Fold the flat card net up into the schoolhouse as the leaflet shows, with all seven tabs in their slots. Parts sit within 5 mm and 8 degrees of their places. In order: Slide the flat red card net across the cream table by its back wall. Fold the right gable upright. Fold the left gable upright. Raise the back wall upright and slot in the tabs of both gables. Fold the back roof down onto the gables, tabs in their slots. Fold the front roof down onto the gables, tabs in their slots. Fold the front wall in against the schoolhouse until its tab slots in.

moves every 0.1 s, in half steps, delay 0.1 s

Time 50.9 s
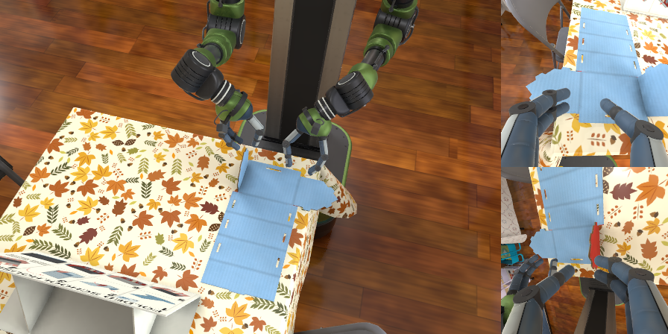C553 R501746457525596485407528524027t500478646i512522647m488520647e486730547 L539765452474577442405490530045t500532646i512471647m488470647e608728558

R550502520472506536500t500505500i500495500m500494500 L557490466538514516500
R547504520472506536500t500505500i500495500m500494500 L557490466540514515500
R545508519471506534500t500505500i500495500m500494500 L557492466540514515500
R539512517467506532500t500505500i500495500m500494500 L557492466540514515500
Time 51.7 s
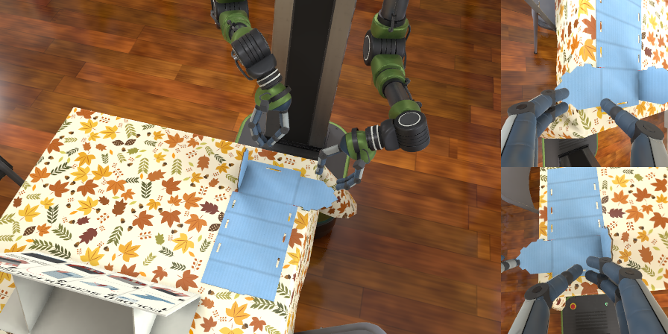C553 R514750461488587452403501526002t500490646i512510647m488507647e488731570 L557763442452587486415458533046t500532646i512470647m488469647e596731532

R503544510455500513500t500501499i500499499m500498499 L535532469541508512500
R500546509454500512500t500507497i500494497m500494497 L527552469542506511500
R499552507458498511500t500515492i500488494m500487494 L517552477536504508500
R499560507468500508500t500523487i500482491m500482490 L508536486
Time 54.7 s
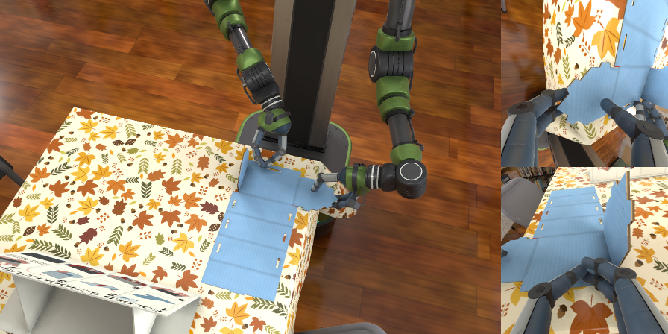C553 R514775462479561423404500526000t500494644i512504646m488502645e480727590 L554778439445582515421443522046t500532646i512470647m488469647e597728512

L490434503
L481410506
L467404511
L449410515
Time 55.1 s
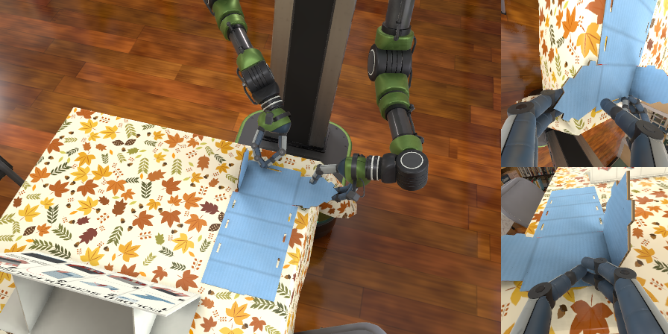C553 R514775462479561423404500526000t500494644i512504646m488502645e480727590 L551768440445582515421443522046t500532646i512469647m488469647e596728513

L435422520
L421438523
L413452525i500501499
L405472527
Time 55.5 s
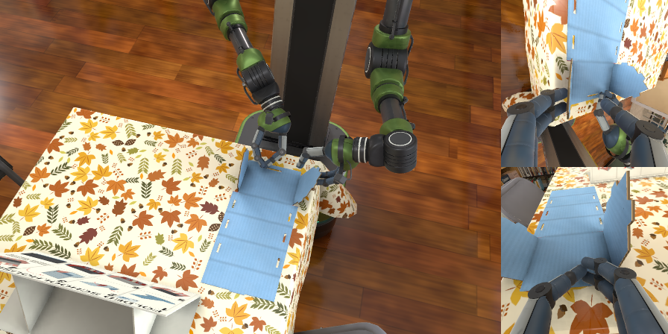C553 R514775462479561423404500526000t500494644i512504646m488502645e480727590 L540756442445582515421443522047t500532646i512468647m488468647e594729515

Rm500501501 L404490528
L404514528
L409532525m500501499
L417552523
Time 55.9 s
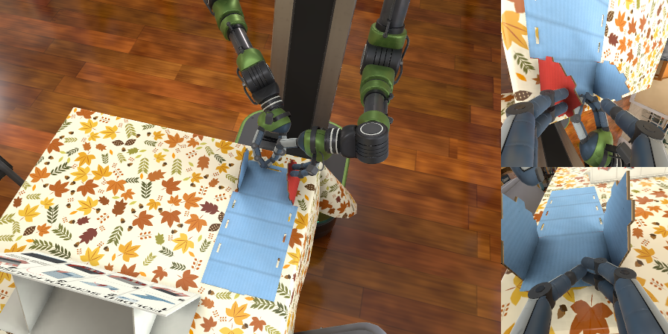C553 R514775462479561423404500526000t500494644i512504646m488502645e480727590 L524755447445582515421443522046t500532646i512469646m488468647e592729517

L429566521m500502499
L449568515m500501500
L466562509i500500501m500500501
L482542505
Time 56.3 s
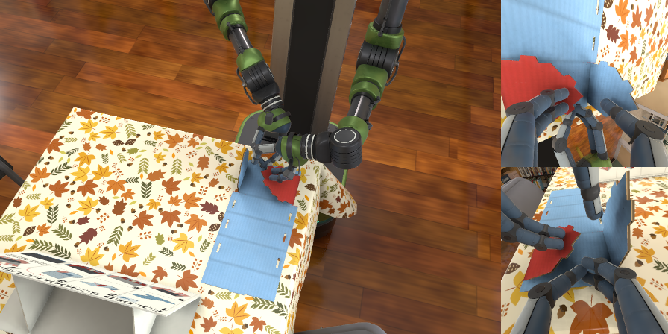C553 R514775462479561423404500526000t500494644i512504646m488502645e480727590 L513765450445582515421443522046t500532646i512469646m488470646e589729518

L491524505
Rt500499500
hold
hold
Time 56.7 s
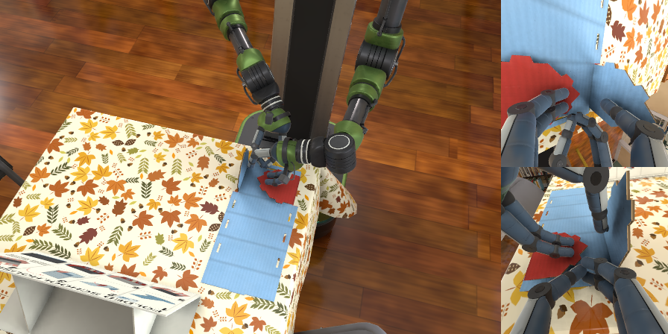C553 R514775462479561423404500526000t500494644i512504646m488502645e480727590 L511769450445582515421443522046t500532646i512469647m488469647e589729518

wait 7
Li500500499
hold
hold
hold
Li500500501
hold
Lm500499499
hold
hold
hold
Li500499500m500500501
Rt500501500 L502496499
L511472496i500499499
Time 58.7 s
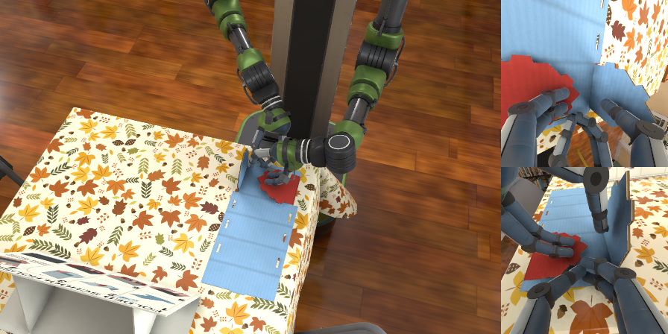C553 R514775462479561423404500526000t500494644i512504646m488502645e480727590 L511769450445582515421443522046t500532646i512470647m488469646e589729518

L524446494
L540432489
L552432487
L565442485i500500501
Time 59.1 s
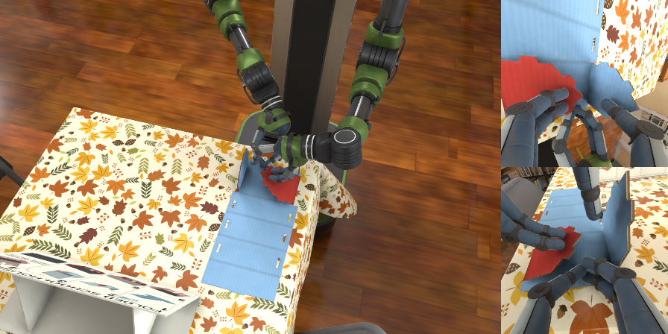C553 R514775462479561423404500526000t500494644i512504646m488502645e480727590 L515762449445582515421443522046t500532646i512469646m488469647e590729518

L571454484501500497500
L571478484497500486500
L569500485494500473500
L566516487490500465500
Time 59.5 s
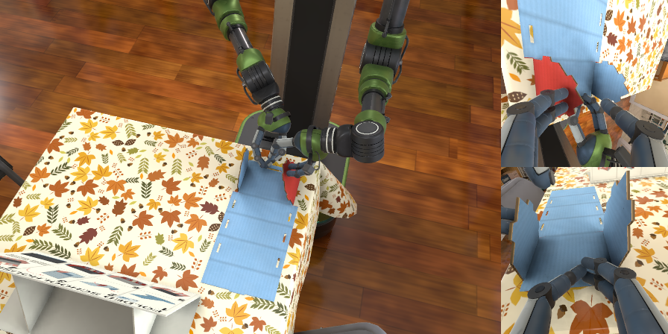C553 R514775462479561423404500526000t500494644i512504646m488502645e480727590 L526754447446583514420444522046t500532646i512469647m488469647e591729518

L564522488490500462500
L554518491493500470500
L542512493
L525504495498500492500
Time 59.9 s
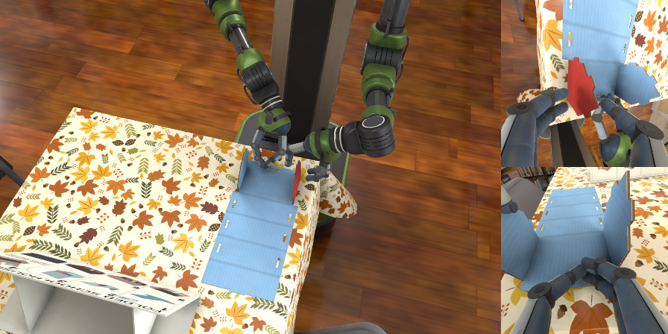C553 R514775462479561423404500526000t500494644i512504646m488502645e480727590 L537758444463593510411462524046t500532646i512469647m488469647e592729517

Rt500499500
L504500498499500498500
L500500500
Rt500501500
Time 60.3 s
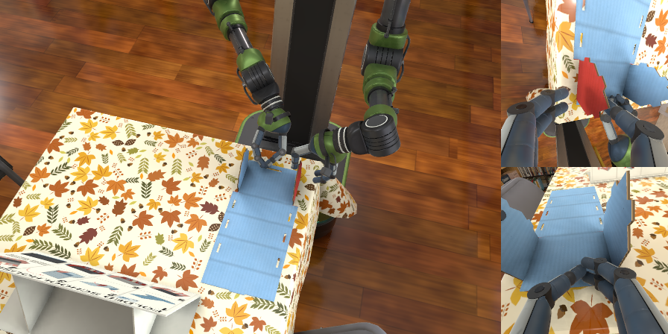C553 R514775462479561423404500526000t500494644i512504646m488502645e480727590 L540758444467594509409465524046t500532646i512469647m488469647e592729517

hold
L503500501
L506500499
L508500498
hold
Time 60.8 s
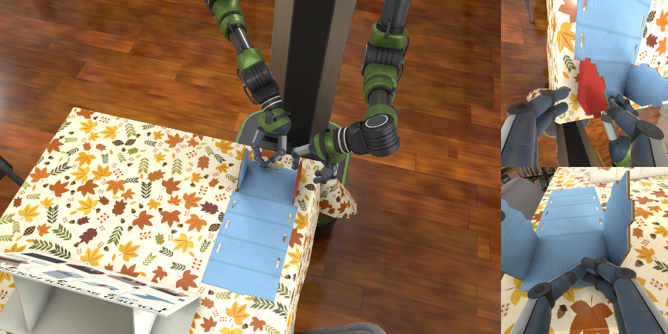C553 R514775462479561423404500526000t500494644i512504646m488502645e480727590 L540758444467594509409466524046t500532646i512469647m488469647e592729517

L504500498
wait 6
Rt500500499
Rt500500499 L502500499
Rt500499500
Rt500500501
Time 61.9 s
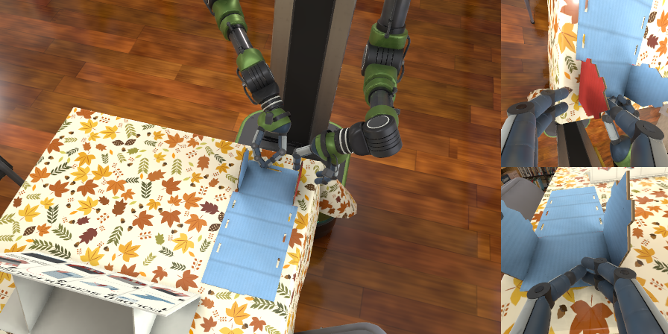C553 R514775462479561423404500526000t500494643i512504646m488502645e480727590 L541758443467594509409466524046t500532646i512469647m488469647e592729517

hold
Rt500501500
L495496503
L487490505
R502504504 L482476508
R502492504 L481456511
